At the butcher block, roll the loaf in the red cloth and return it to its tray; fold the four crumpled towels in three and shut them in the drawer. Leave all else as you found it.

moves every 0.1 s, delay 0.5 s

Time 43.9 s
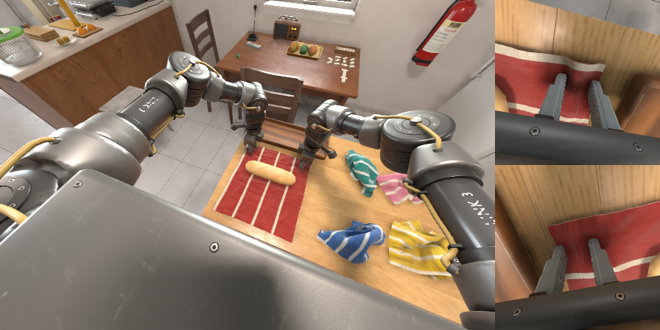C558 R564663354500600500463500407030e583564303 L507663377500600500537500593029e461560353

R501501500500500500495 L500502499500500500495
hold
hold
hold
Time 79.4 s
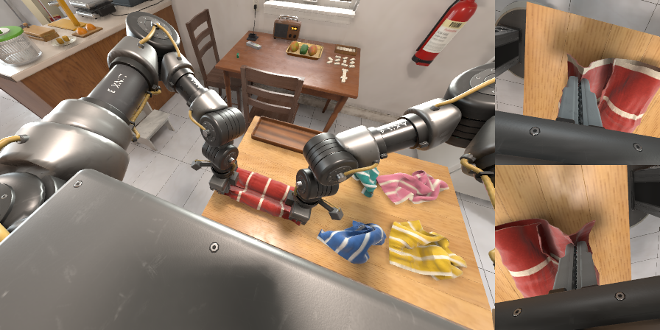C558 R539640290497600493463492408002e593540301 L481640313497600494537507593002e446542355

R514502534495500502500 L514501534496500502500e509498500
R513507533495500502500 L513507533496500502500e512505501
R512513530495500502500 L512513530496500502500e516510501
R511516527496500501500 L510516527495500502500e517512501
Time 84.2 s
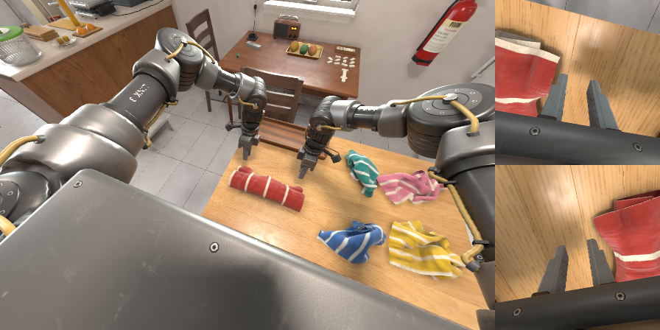C558 R557652334491597478464476410028e588550303 L499652358491597478536523590028e458549354

R527478489507500497500 L518483484506500498500
R530479487507500498503e533476481 L520484482505500497509
R531481486507500498500 L521486480505500497500
R531483486506500497500 L520488480505500498509
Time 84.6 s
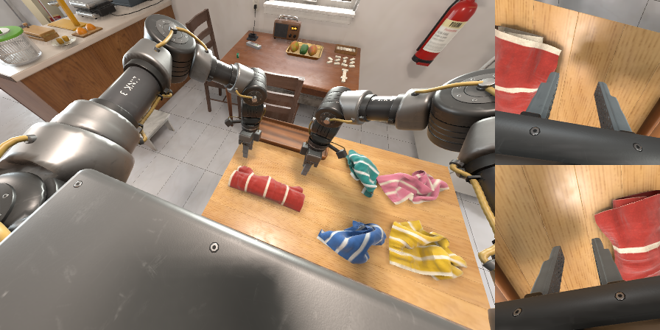C558 R560644335494599485463484408036e595541300 L501644358494599485537516592048e455542354

R531486485504500498500 L520491481506500498500
R532487483 L519494481506500498510
R533489481 L517498482506500497500e516497496
R534489479 L515499482506500497510e517495495
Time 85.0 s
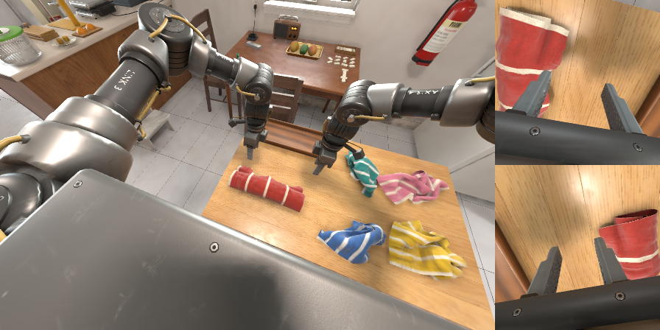C558 R569636332497600494463493407043e604535296 L507639353497600492537509592066e456539354

R535489478 L514501483506500497500e517497495
R536489476 L513501482506500498510e518501495
R538490474 L513502482507500498500e519503495
R540492472e533500463 L512503483506500498500e519503494
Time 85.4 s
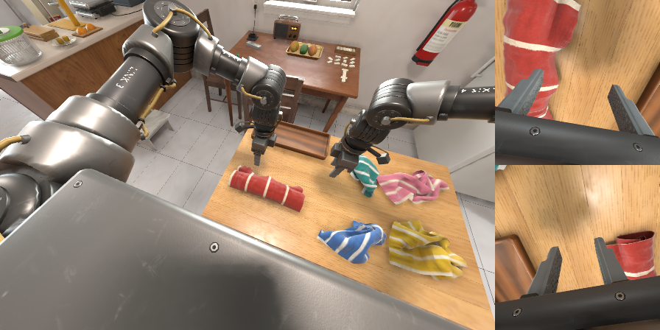C558 R581631326500600500463500407042e616528287 L515635346500600500537501593085e462537353

R543492471e534504459 L508503489504500498500
R543494470e530504459
R545495468e527499456
R541496470e524504458
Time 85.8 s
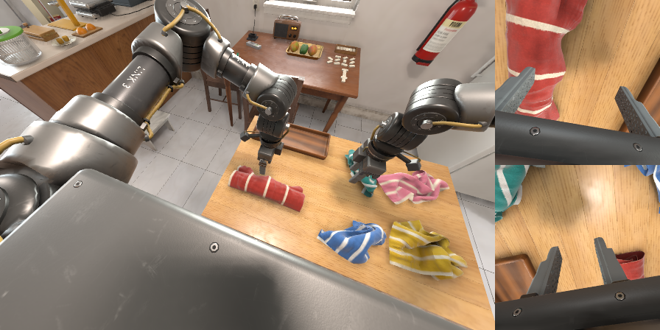C558 R594626318500600500463500407042e627525277 L520635339503600508537492593105e468536351

R526497480 L499500500
hold
R502500499
hold
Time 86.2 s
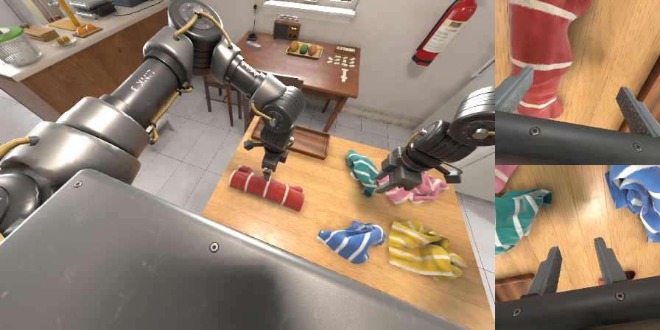C558 R609623307499600500463500407042e639525262 L523636335505599514537485592105e473537349

hold
hold
L497503492
L494506485499500501500
